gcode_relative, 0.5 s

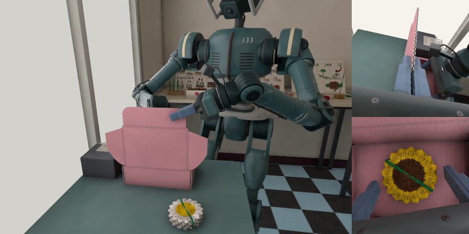R 523 -115 42, 40 25 -88, 51 -86 -1, 98. L 567 -26 238, 30 -86 -40, -95 -33 0, 2. Base. Camera 1087 266 431, -83 -46 -31, -48 88 -2

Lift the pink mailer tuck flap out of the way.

T1 G91 G1 X-4.7 Y-52.9 Z74.1 A-2.9 B-0.1 C7.8 S58.3
T2 G91 G1 X-11.3 Y-3.7 Z-1.2 A2.9 B-8.6 C-0.1 S0.4
